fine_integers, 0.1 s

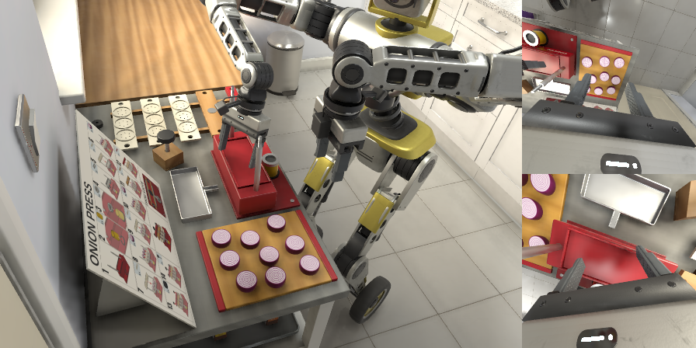R 427 -130 99, 29 4 -96, 14 -99 0, 92. L 445 153 271, 0 0 -100, 41 91 0, 62. Base. Camera 990 494 801, -54 -51 -67, -73 68 6
42662,-12970,9903,-30831,-2168,-4541,9211,44527,15310,27106,6538,30704,-68,6215,0,0,0

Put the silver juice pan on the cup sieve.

46055,-14474,9728,-30104,-6694,-3184,9211,44543,15292,27179,6539,30702,-65,6215,1,-1,4
